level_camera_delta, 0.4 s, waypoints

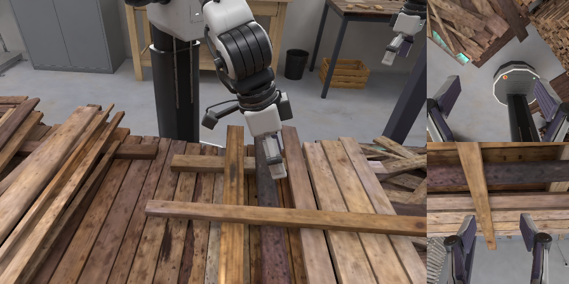R 129 360 418, 36 93 -4, 8 2 100, 61. L 547 322 837, 0 100 0, -76 0 -65, 96. Camera 538, 2 61 79, 100 -3 0

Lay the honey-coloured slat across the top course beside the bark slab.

R484480522502499501500 L500500499500500500500
